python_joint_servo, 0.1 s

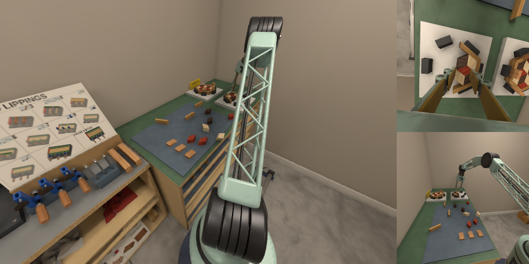R joints 69 53 55 11 68 -163, 463 -941 108, 19 0 -98, 98 1 19, 47. Torso joints 23. Base. Head -52 41. Camera 32 143 601, 47 -59 -66, -79 -62 0
arm.servo_j([1.196, 0.931, 0.955, 0.189, 1.187, -2.845])
arm.gripper.move(0.047)
torso.move(0.023)
base.move(0.000, 0.000, 0.000)
head.move(-0.905, 0.716)

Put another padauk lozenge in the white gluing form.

arm.servo_j([1.173, 0.835, 1.152, 0.181, 1.084, -2.873])
